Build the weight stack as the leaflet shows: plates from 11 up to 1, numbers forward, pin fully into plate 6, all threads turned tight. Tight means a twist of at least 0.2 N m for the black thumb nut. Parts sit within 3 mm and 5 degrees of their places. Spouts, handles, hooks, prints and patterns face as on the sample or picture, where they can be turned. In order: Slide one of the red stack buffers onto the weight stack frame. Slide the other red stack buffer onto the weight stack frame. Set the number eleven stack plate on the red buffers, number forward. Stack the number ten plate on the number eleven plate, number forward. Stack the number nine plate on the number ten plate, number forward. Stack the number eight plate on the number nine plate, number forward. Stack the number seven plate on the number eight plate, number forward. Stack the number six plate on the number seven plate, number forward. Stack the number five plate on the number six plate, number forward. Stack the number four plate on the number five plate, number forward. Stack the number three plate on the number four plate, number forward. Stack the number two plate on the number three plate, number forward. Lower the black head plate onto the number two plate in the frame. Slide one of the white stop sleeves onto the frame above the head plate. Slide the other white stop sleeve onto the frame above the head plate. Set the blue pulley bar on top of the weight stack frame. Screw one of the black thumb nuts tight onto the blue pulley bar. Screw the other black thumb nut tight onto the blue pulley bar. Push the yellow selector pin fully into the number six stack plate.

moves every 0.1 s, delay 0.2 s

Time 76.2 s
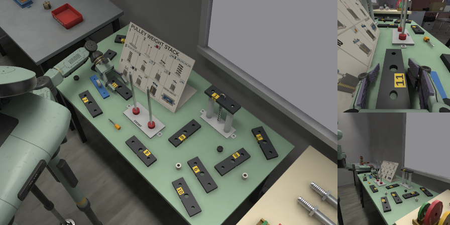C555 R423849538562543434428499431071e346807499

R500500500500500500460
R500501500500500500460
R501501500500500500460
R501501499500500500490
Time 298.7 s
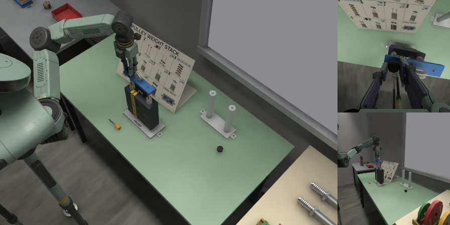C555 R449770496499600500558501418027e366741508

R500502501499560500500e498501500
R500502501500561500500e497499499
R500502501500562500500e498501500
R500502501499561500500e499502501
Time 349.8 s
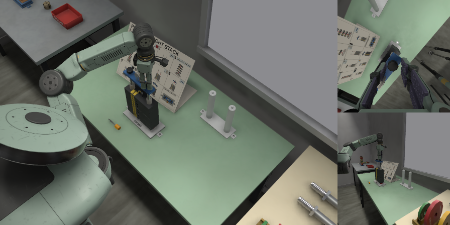C555 R470766474500600500501500400036e390737447

R500500500500442500500e499501500
R500500500500442500500e500501500
R500500500500441500500e500501500
R500500500500442500500e499500500
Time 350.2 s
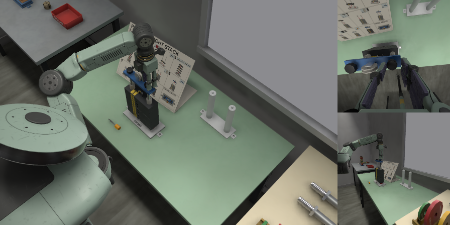C555 R470766474500600500576500435036e390737447

R500500500500441500500e499501500
R500500500500442500500e499500500
R499500501500440500500e499500500
R498500502500441500500e498500499
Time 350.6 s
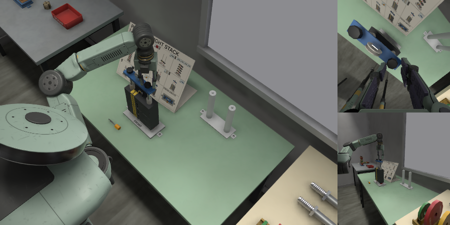C555 R470766474501600500599500514036e390737447

R497504502500442500500e498501499
R498508502500442500500e497503500
R499510501500441500500e497503500
R500509501500444500500e498502500
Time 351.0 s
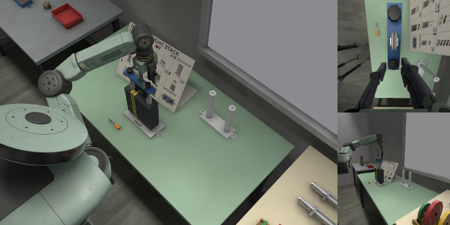C555 R469768475500600500556499583036e389737447

R500505500500464500500e499502501
R500502500
hold
hold
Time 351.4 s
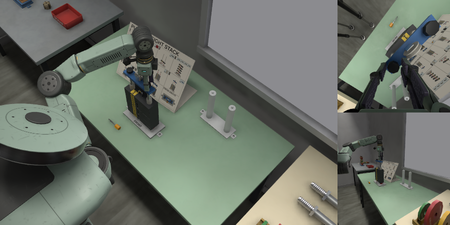C555 R469770475500600501506499600036e388738447

R500500500500500500463
hold
hold
R500500500
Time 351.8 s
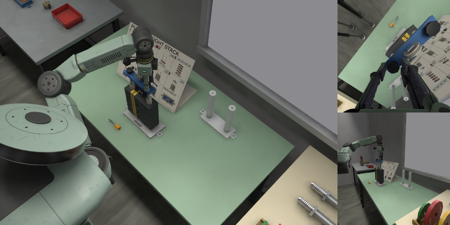C555 R469770475500600500506500600030e388738447

hold
hold
hold
hold
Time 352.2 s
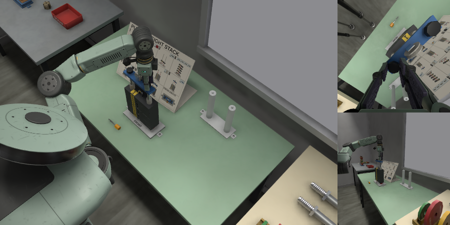C555 R469770475500600500506500600028e388738447

R500500501500513500500
R500500501500535500500
R500500501500552500500e501510505
R500500500500559500500
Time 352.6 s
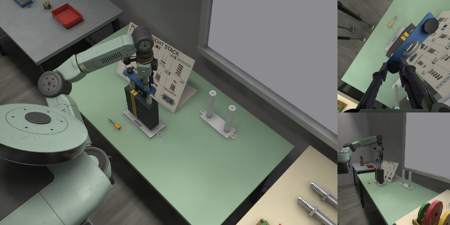C555 R469770475500600500528500596027e389740448

R500500500500559500500e500503501
R500500500500558500500e500501501
R500500500500558500500e499498499
R500500500500559500500e500500500
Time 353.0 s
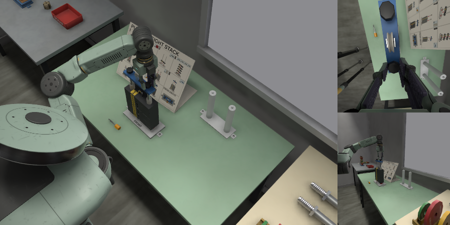C555 R469770475500600500590500543027e389742450

R500500500500559499500e500500500
R500500500500559500500e500499499
R500500500500559500500e501501501
R500500500500559500500e500499500
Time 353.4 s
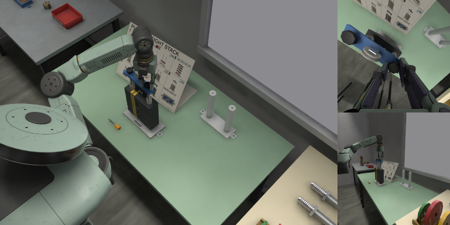C555 R469770475500600500592500461027e389742449

R500500500500560500500e500501501
R500500500500559500500e500500500
R500500500499559500500e500499499
R500500500499559500500e500500500
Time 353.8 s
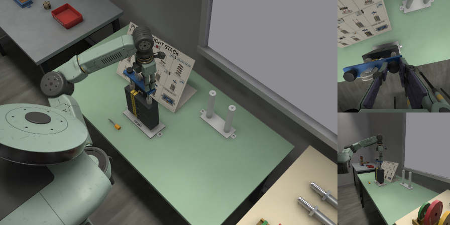C555 R469770475500600500531500405027e389742450

R500500500500559500500e500498499
R500500500500560500500e501502501
R500500500500559500500e501499500
R500500500500559500500e500499500
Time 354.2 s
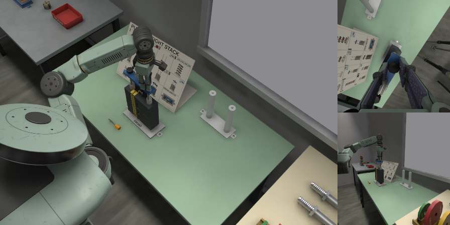C555 R469770475500600500449500414027e389742450

R500500500500559500500e500499500
R500500500500558500500e500499499
R500500500500559500500e501502501
R500500501500559500500e500499499
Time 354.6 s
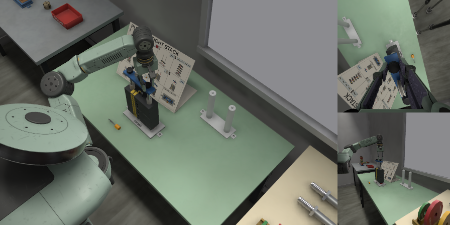C555 R469770475500600500402500482027e389742449

R500500501500559500500e501503502
R500500501500560500500e500500500
R500500501500546500500
R500500501500524500500e500500500
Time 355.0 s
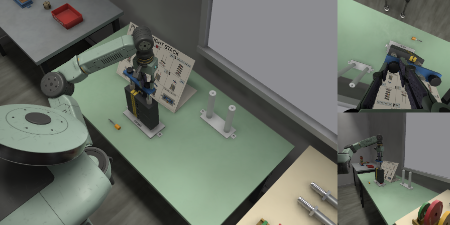C555 R469770475500600500421500562027e389743450

hold
hold
hold
R500500501500500500510
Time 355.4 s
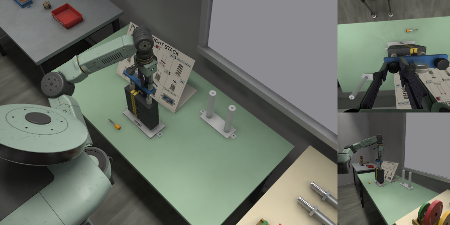C555 R469770475500600500436500577027e389743450

hold
hold
hold
R500498499501487500500
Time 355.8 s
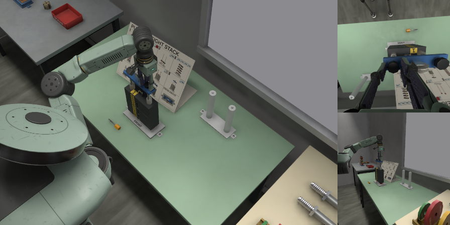C555 R469770475500600500437500577037e389743450

R500494499500464500500
R500491499500448500500e500482491
R501490500500443500500e502487494
R501493499500441500500e503495499
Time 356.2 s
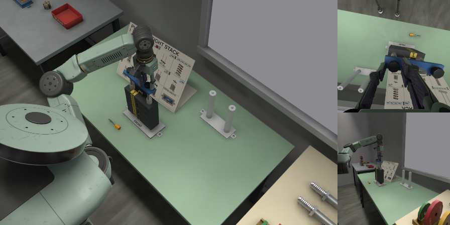C555 R469768475500600500410500544037e389738448

R502496498500440500500e502499501
R502499498500441500500e501499500
R501500499500441500500e501498499
R500500500500441500500e501502501
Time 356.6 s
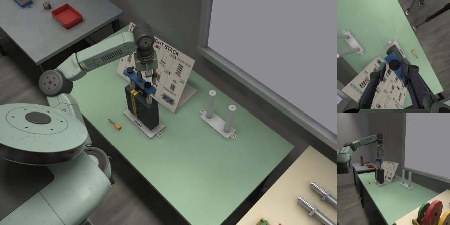C555 R470766474500600500408500462037e390736447

R500500500500441500500e500502501
R500500500500442500500e500500500
R500500500500441500500e500499500
R500500500500442500500e499500500
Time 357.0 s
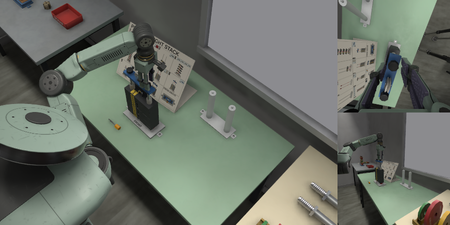C555 R470766474500600500478500402037e390736447

R500500500500442500500e500501501
R500500500500440500500e500501500
R500500500500441500500e500500500
R500500500500440500500e499500499
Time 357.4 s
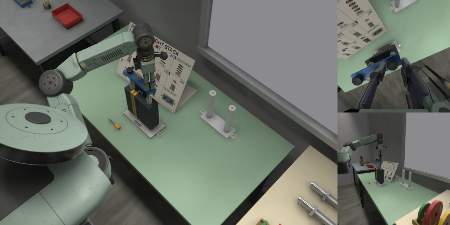C555 R470766474500600499549499413037e390737447

R500500500500441500500e499499499
R500500500500442500500e500501500
R500500500500441500500e500501501
R499500500500442500500e499501500
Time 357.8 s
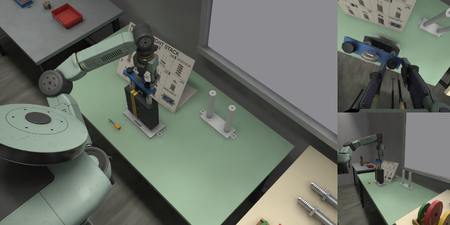C555 R470766474500600500598499480037e390737447

R498500501500441500500e499499499
R498502502500442500500e499501500
R498506502500442500500e498501500
R499509502500441500500e497502500
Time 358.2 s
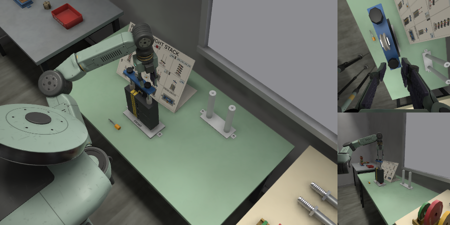C555 R470766475501600500580499559037e389737447

R500510501500442500500e498502500
R500508500500454500500e499505502
R500504500500477500500e500504502
hold
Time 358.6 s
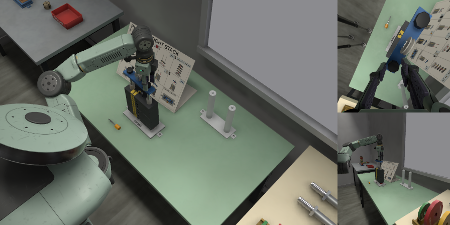C555 R469770475500600501515499599037e388738447

hold
hold
R500500500500500500462
hold
hold
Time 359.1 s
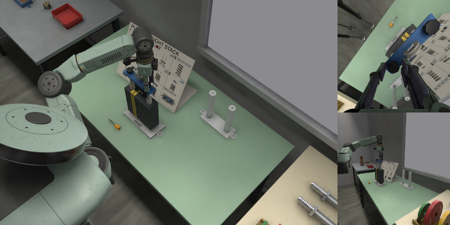C555 R469770475500600501509499600036e388738447

hold
hold
hold
hold
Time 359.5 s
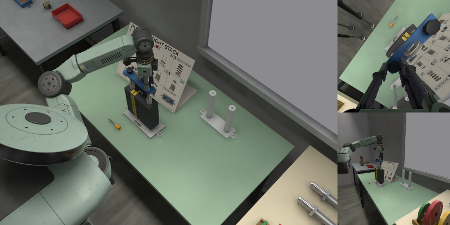C555 R469770475500600500509500600028e388738447

hold
R500500501500513500500
R500500501500535500500
R500500501500552500500e501510506
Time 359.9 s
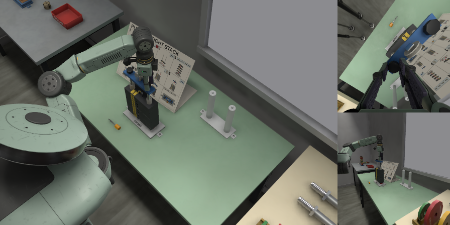C555 R469770475500600500515500599027e388739448

R500500501500557500500e501507504
R500500501500558500500e500501500
R500500501500559500500e500500500
R500500501500559500500e500500500
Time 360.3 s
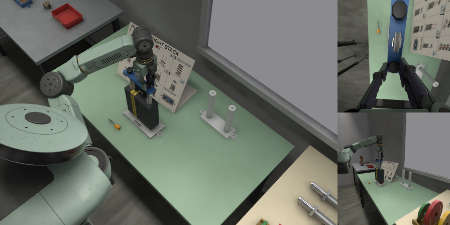C555 R469770475500600500581500559027e389742449

R500500501500560500500e500499500
R500500501500558500500e501501501
R500500501500559500500e501498499
R500500501500559500500e501500500
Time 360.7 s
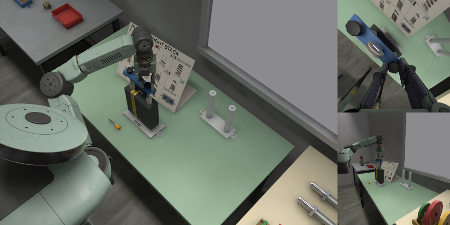C555 R469770475500600500595499469027e389742449

R500500501500558500500e501499500
R500500500500559500500e501499500
R500500500500558500500e501500501
R500500500500559500500e501498500
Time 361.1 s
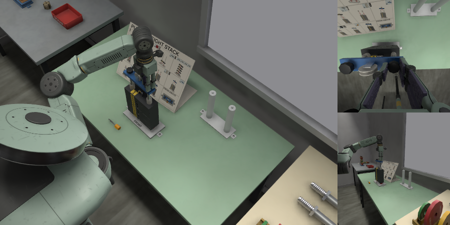C555 R469770475500600500550500413027e389742449

R500500500500558500500e501501501
R500500500500559500500e500499499
R500500500500560500500e501499500
R500500500500559500500e500499500
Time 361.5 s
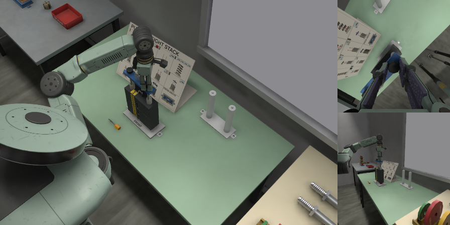C555 R469770475500600500468500405027e389742449

R500500500500559500500e502502502
R500500500500558500500e501502501
R500500500500558500500e500499499
R500500500500559500500e500501501
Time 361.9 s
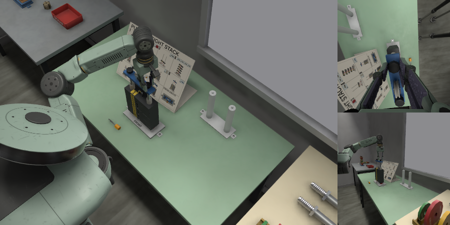C555 R469771475500600500404500471027e389742450

R500500500500559500500e499499499
R500500500500558500500e501503502
R500500500500559500500e500501500
R500500500500547500500e499500500
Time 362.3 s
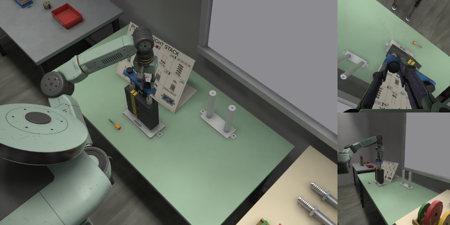C555 R469771475500600500410500543027e389743450

R499500500500524500500
R499500500500507500500
hold
hold
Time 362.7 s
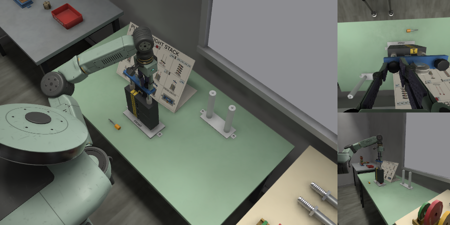C555 R469771475500600500435500576027e389743450

R500500500500500500510
hold
hold
hold
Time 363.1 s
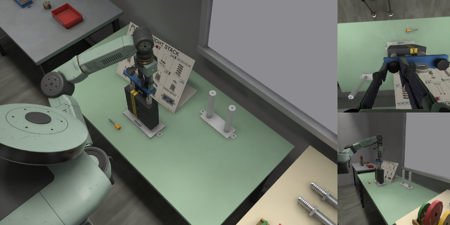C555 R469771475500600500436500577033e389743450

R500497500500487500500
R500494500500464500500
R500491500500448500500
R501490499500442500500e502486493
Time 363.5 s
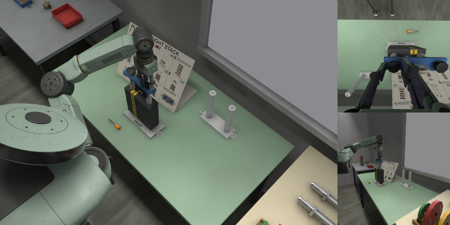C555 R469769475500600500420500560037e389740449

R501493498500442500500e503498500
R502497498500442500500e502502502
R502499499500441500500e501500501
R501499499500441500500e501499500
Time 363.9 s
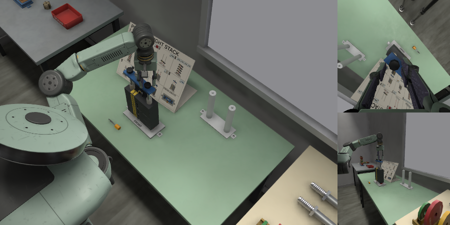C555 R470767475499600500402499481037e390737447

R500500499500441500500e500500500
R500500500500440500500e499500499
R500500500500441500500e500501500
R500500500500442500500e500501500
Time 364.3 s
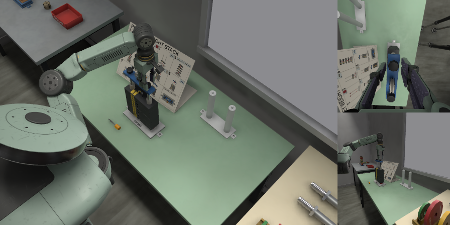C555 R470766474500600500450499413037e390736447

R500500500500441500500e499501500
R500500500500442500500e499500500
R500500500500442500500e499501501
R500500500500442500500e500500500
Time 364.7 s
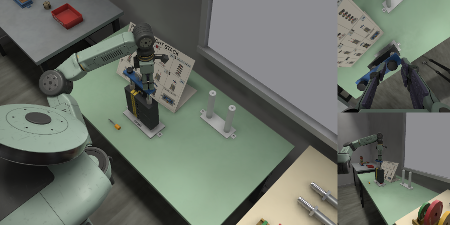C555 R470766474500600499531499405037e390737447

R500500500500441500500e500500500
R500500500500441500500e500499499
R500500500500442500500e500499500
R500500500500440500500e500501500
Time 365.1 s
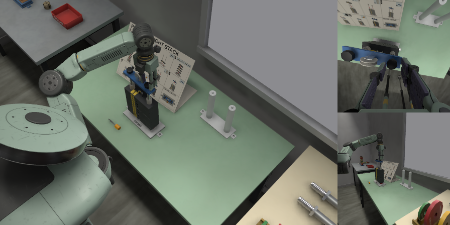C555 R470766474501600500591499459037e390737447

R499500501500441500500e500501501
R498500502500441500500e499501500
R498502502500442500500e498500499
R498506502500441500500e498501499
